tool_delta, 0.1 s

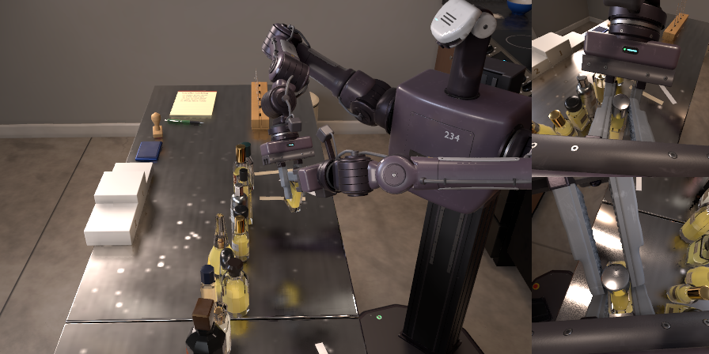R 65 694 1012, 18 82 -54, -92 -5 -38, 22. L 71 642 1007, -47 47 75, 86 5 50, 20. Camera 855, 0 54 84, 100 0 0

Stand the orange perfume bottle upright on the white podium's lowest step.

R508500491500502499479 L502501500500497499480
